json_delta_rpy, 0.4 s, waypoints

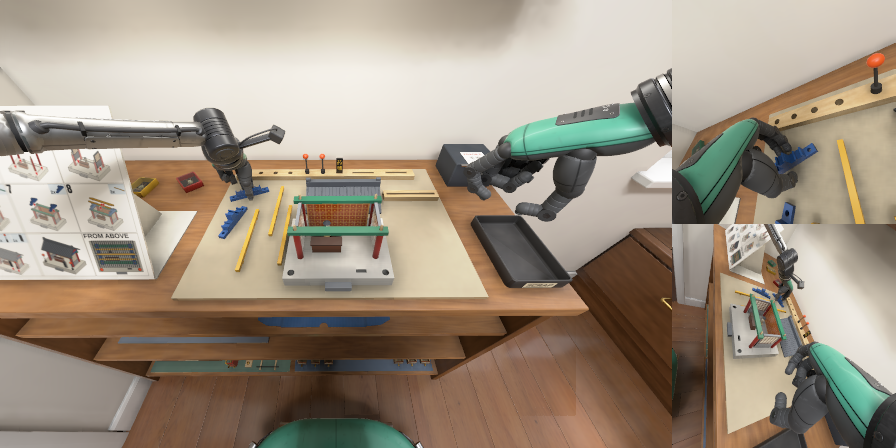R 418 -219 188, 1 1 -100, 64 77 1, 17, tips 17 25 107, 17 70 108, 6 44 74, -10 40 66, -21 39 59. L 659 228 27, 0 0 -100, -91 -41 -1, 30, tips 15 -25 125, 24 -69 126, 6 -69 125, -10 -40 66, -21 -39 60. Base. Head 0 33. Camera 195 0 392, 68 0 -73, 0 -100 0

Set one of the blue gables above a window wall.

{"right": {"thumb": {"thumb_x": -0.1, "thumb_y": -0.2, "thumb_z": 0.0}, "index": {"index_x": 0.0, "index_y": 0.0, "index_z": -0.1}, "middle": {"middle_x": 0.0, "middle_y": 0.0, "middle_z": 0.1}, "ring": {"ring_x": -0.1, "ring_y": 0.2, "ring_z": -0.4}, "little": {"little_x": -0.4, "little_y": -0.1, "little_z": -0.3}}, "left": {"position": {"x": 0.0, "y": -0.3, "z": 0.2}, "grip": 0.17, "thumb": {"thumb_x": 0.1, "thumb_y": -8.0, "thumb_z": 0.0}, "index": {"index_x": 0.0, "index_y": 6.0, "index_z": 0.0}, "middle": {"middle_x": 0.0, "middle_y": 5.0, "middle_z": 0.0}, "ring": {"ring_x": 0.0, "ring_y": -0.3, "ring_z": -0.3}, "little": {"little_x": 0.2, "little_y": 0.0, "little_z": 0.1}}, "base": {"forward": 0.0, "left": -0.1, "turn_left": 0.0}, "head": {"pan": -0.1, "tilt": -0.1}}
